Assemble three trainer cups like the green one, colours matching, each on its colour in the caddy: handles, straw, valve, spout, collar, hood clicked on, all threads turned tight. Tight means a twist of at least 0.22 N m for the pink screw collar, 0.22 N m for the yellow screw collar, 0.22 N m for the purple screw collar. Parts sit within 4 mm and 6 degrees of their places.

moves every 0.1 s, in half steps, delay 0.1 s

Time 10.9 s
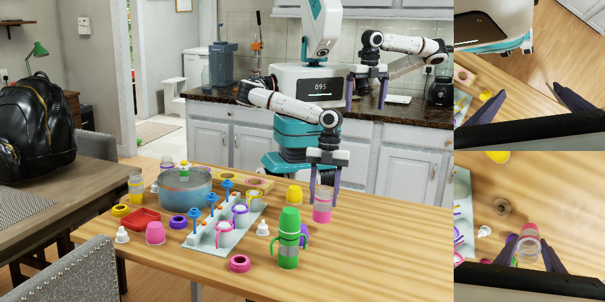C519 R575660556492597476596500470057e519582615 L632607657500600500597500523128e702554680

R510538503
R501524502
R500514500
R499510498
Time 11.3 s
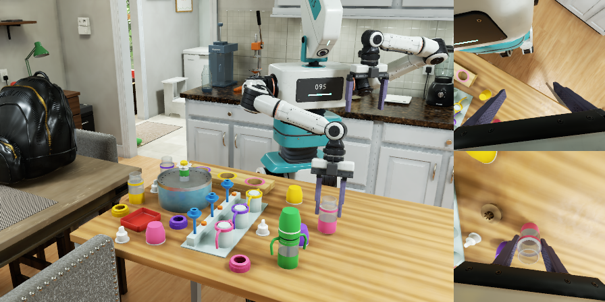C519 R579669558493597476596500471057e522587614 L632607657500600500597500523128e702554680

R499508498
R498504501
hold
hold
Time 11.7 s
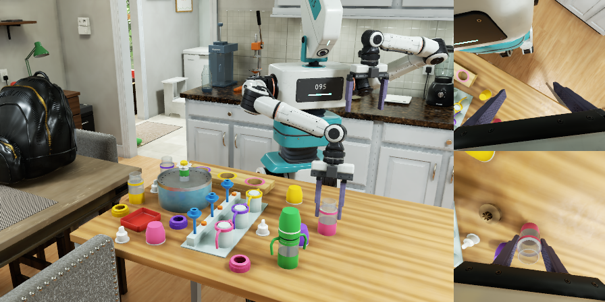C519 R579670558493597475596500471057e523587614 L632607657500600500597500523128e702554680

R500502500
R500502500500500500514
hold
hold
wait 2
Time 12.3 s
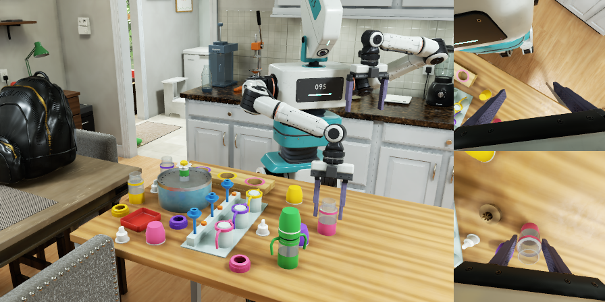C519 R579670558493597476596500471071e522587614 L632607657500600500597500523128e702554680

hold
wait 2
R500484500
R500466500
R500446500
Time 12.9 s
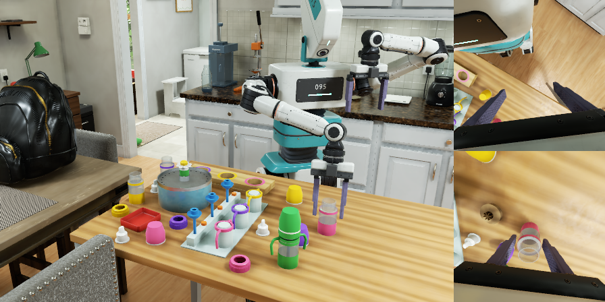C519 R579668558493597475596499471071e522587614 L632607657500600500597500523128e702554680

R500436500501500502503
R497440499
R490454497500502500500
R462468492
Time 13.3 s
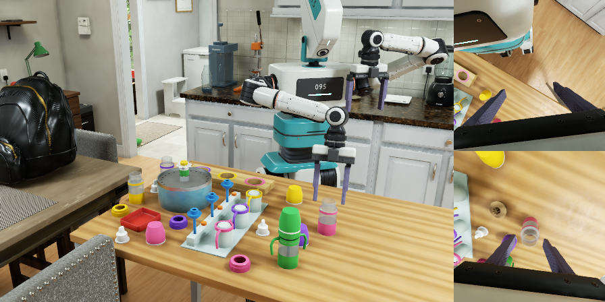C519 R578654557492597475595500470074e521580615 L632607657500600500597500523128e702554680

R430478483502504499500
R406486475502506499500
R392492473500506500500e433494516
R386498473e431494521
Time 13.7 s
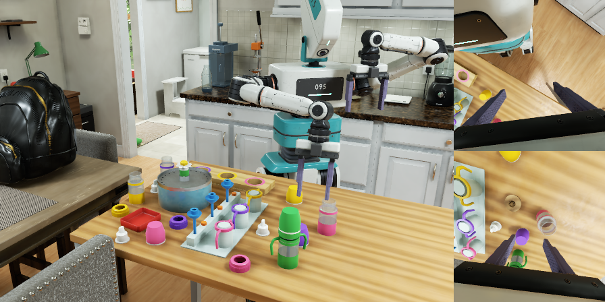C519 R562651553492597476594500467074e512579616 L632607657500600500597500523128e702554680

R386502473500504500500
R385504471
R385506471499504503500
R385508471499506503500
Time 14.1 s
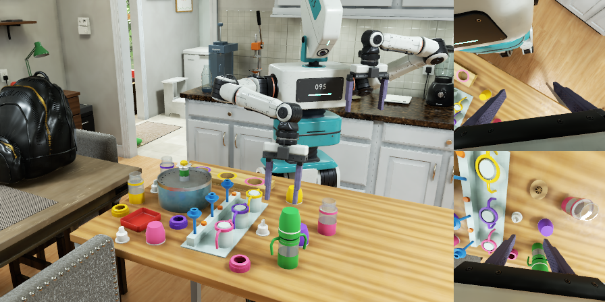C519 R533652546491597476593500464074e495580622 L632607657500600500597500523128e702554680

R386512473
R387516472500504500500
R390520473500506500500
R404522476
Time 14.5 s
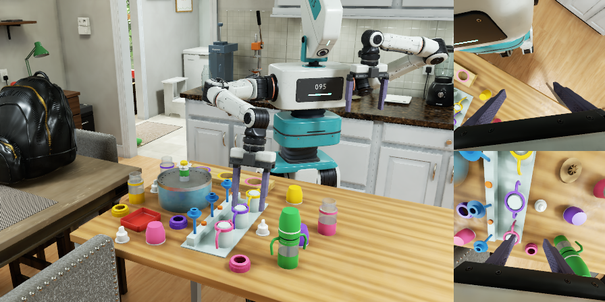C519 R508655540490597477592500461074e488584626 L632607657500600500597500523128e702554680

R421526480498504501500
R452524487
R475520493
R490512497501502502500
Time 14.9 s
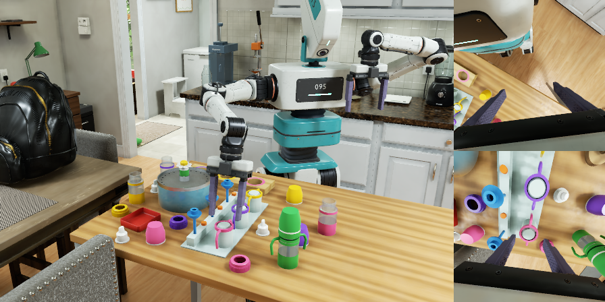C519 R496660537490597477591500459074e487587626 L632607657500600500597500523128e702554680

hold
hold
hold
hold
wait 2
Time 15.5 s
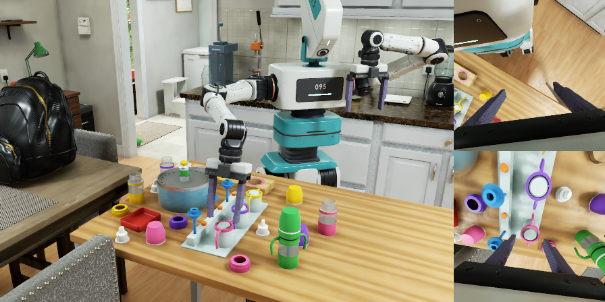C519 R496661537489597477591500458074e487588626 L632607657500600500597500523128e702554680

R502516499
R501532497497500499500
R501532497
R500524500
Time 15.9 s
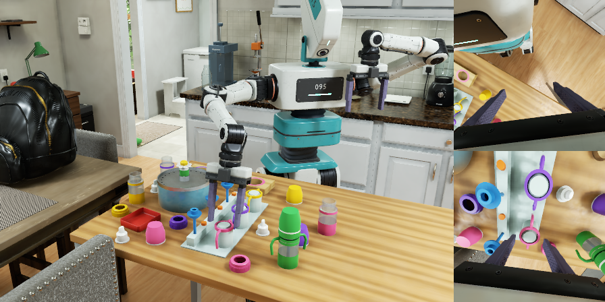C519 R496666537490597476591500458074e487590626 L632607657500600500597500523128e702554680

R501512502
hold
hold
R500500500500498500475
hold
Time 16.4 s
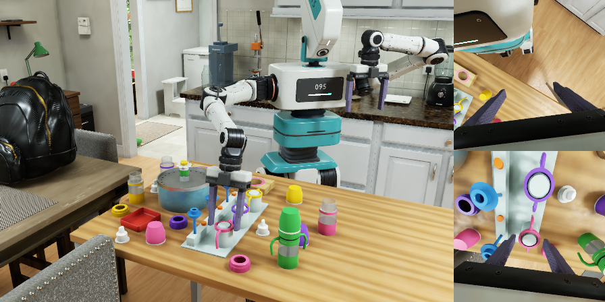C519 R496667537490597476591499458074e487590626 L632607657500600500597500523128e702554680

R500500500500500500500
hold
hold
hold
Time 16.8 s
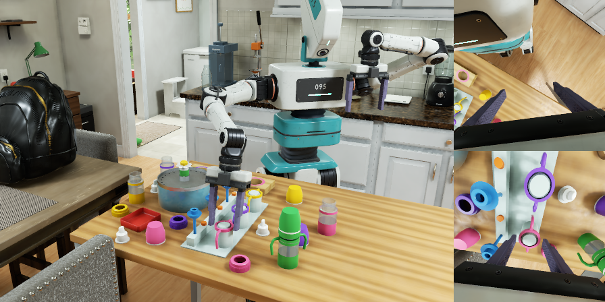C519 R496667537490597476591499459059e487590626 L632607657500600500597500523128e702554680

hold
hold
R500484500
R502466499501500502490
R512440504501504502500
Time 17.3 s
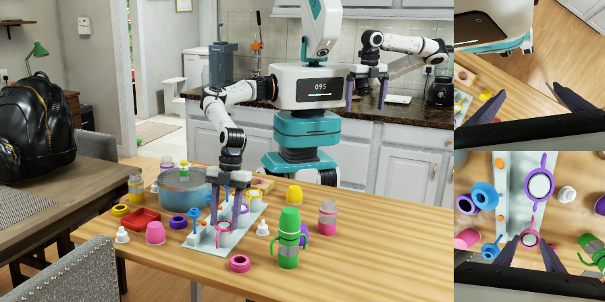C519 R496666537490596476591500459057e487590626 L632607657500600500597500523128e702554680

R527420508500510500500e504458500
R554418515500514500500
R581430523502516499500
R597446527502516499500
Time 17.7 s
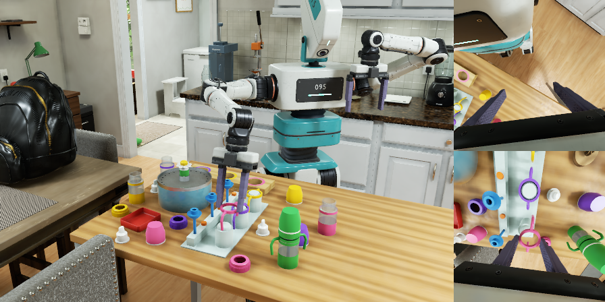C519 R505649540487596477588500452057e489580626 L632607657500600500597500523128e702554680

R604458529500516500500
R610468531500516500500
R610474533502516499500
R612480530502518499500
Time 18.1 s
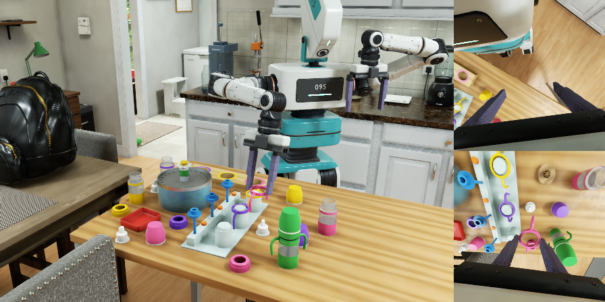C519 R528640546484596479581500441057e498575622 L632607657500600500597500523128e702554680

R612486530500518500500e567478479
R612494532500516500500
R610496533499516498500
R598502529501516497500
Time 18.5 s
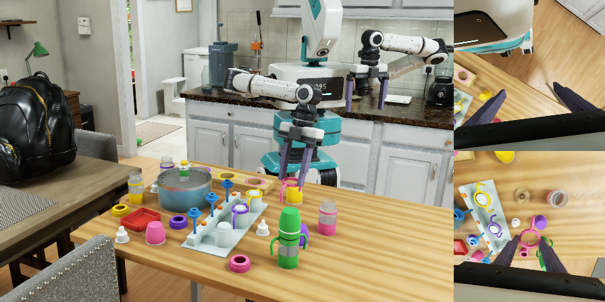C519 R553637553481596481572500431057e513572618 L632607657500600500597500523128e702554680

R581506523500516500500
R555508514500514500500
R532508509499510498500
R512506504
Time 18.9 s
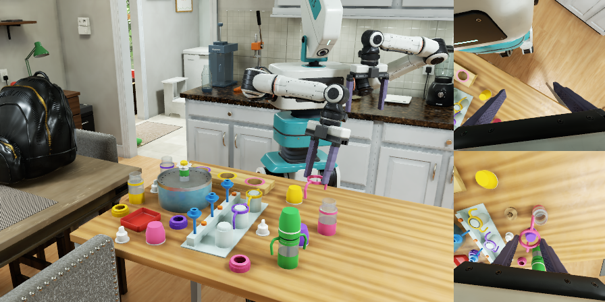C519 R569638558479596483564500423057e524572616 L632607657500600500597500523128e702554680

R504502500
hold
R500500500
hold
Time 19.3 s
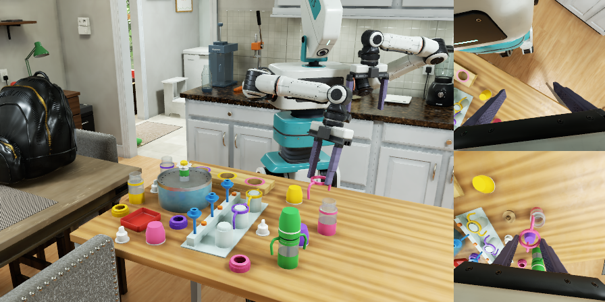C519 R570639558480597483563500423057e525572616 L632607657500600500597500523128e702554680

hold
hold
R517504500
R532512498501500502500
R536532498
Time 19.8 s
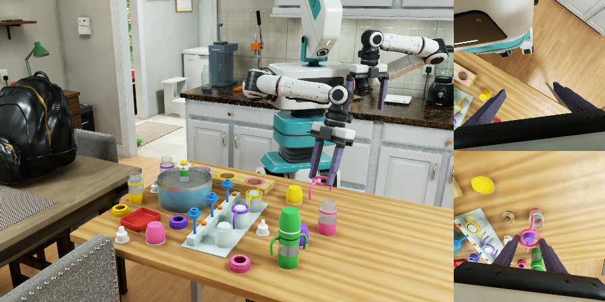C519 R572639558480597484563500422057e526573616 L632607657500600500597500523128e702554680

R532552498
R521560498
R510556498
R502544499
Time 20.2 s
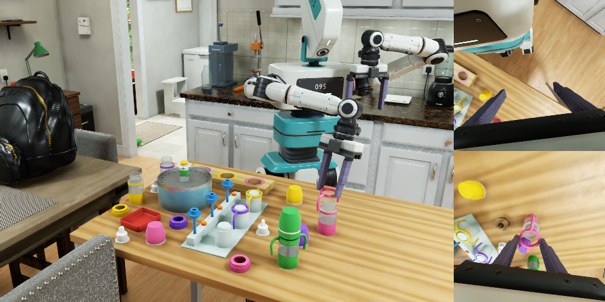C519 R578652558479596484563501422057e533580615 L632607657500600500597500523128e702554680

R500534500
R500528500
R500528500
R500524500
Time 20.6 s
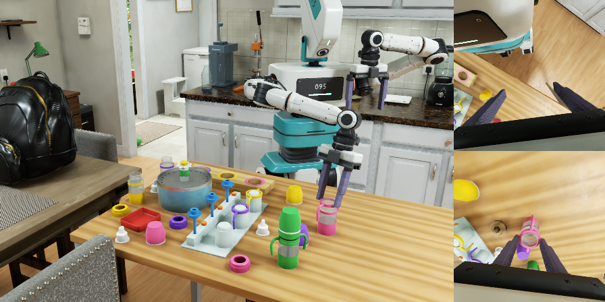C519 R578659558479596484563501423057e533583614 L632607657500600500597500523128e702554680

R500518500
R500510500
R500504500
hold
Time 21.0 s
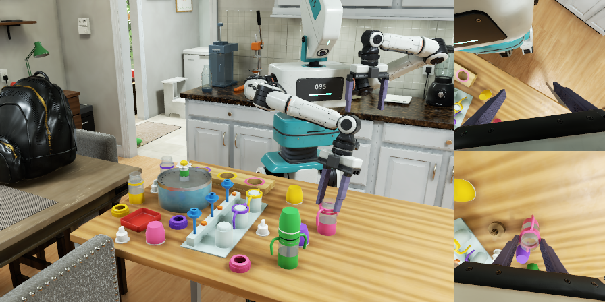C519 R578661558479596484563500423057e533584614 L632607657500600500597500523128e702554680

hold
hold
R500502500500500500515
hold
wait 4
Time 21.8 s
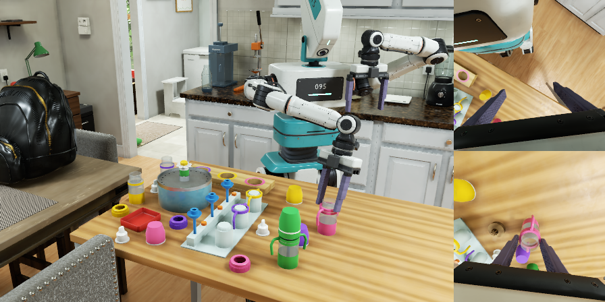C519 R578662558479596483563500423069e533584614 L632607657500600500597500523128e702554680

hold
hold
R500482500
R498466501500500500468
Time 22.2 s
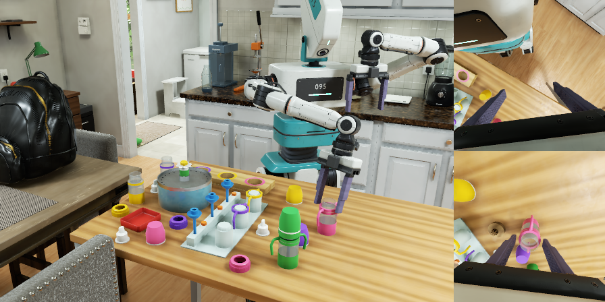C519 R578660558479596484563500423072e533584614 L632607657500600500597500523128e702554680

R494460500
R481460497
R451466492
R419474487
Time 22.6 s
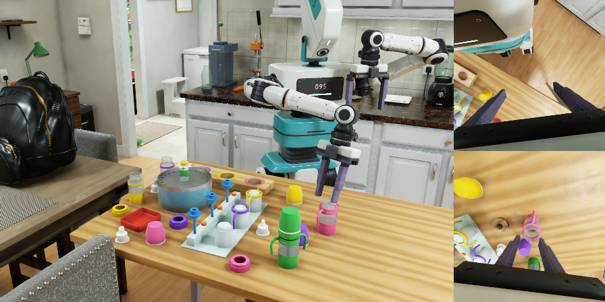C519 R575653557479596483563500423041e531580614 L632607657500600500597500523128e702554680

R394482483e418480511
R382486481
R380490482
R381492483
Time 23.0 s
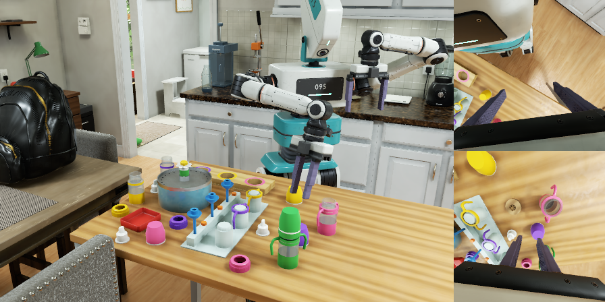C519 R551649553480596483563500423040e514577617 L632607657500600500597500523128e702554680

R380494482
R380494480
R380496482
R380498482
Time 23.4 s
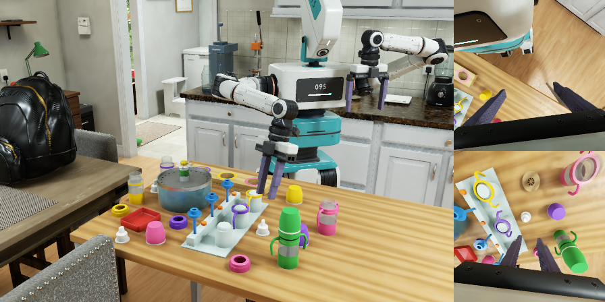C519 R521647549480597484563500423040e494578623 L632607657500600500597500523128e702554680

R380500482500500500500
R380502482
R380502482
R382502481
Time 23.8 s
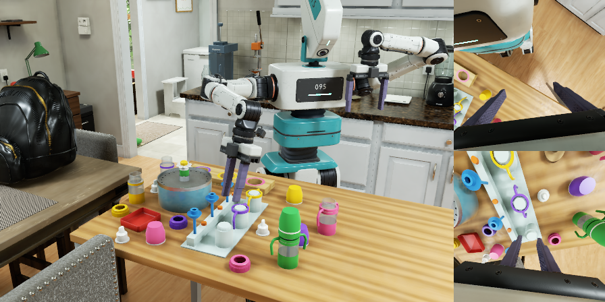C519 R494648545480597484563500423040e486581627 L632607657500600500597500523128e702554680

R396506482
R412506486
R440504490
R463504493
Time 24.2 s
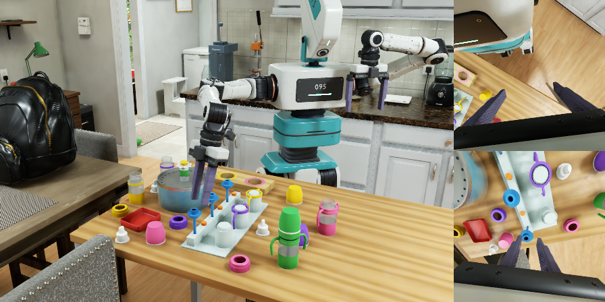C519 R476649542480597484563500423040e485583628 L632607657500600500597500523128e702554680

R483502496
hold
hold
hold
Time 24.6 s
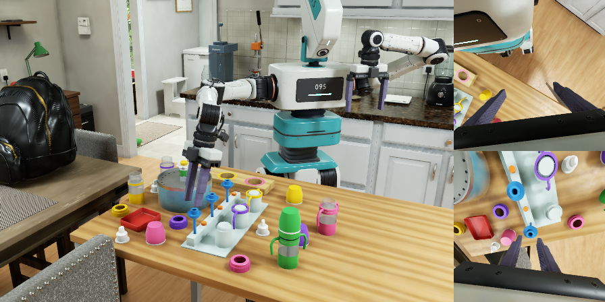C519 R473649541480597484563500423040e485584627 L632607657500600500597500523128e702554680

hold
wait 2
R500518500
R503534501
R502536499
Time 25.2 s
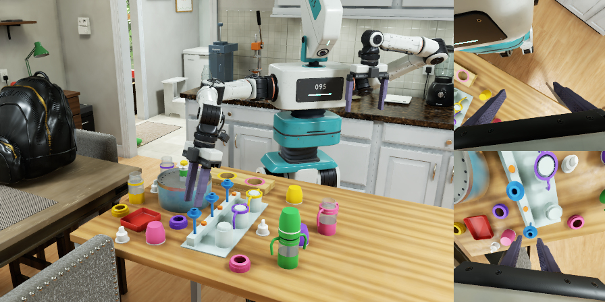C519 R473650541480597484563500423040e485584627 L632607657500600500597500523128e702554680

R500526500
R500514500
R500504500
hold
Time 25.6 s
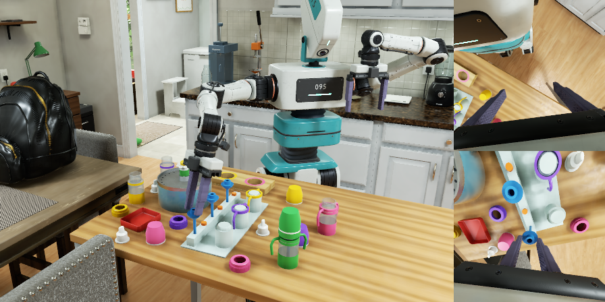C519 R473656541480597484563500423040e485587627 L632607657500600500597500523128e702554680

R500500500499502498475
hold
R500500500500500500500
R500500500
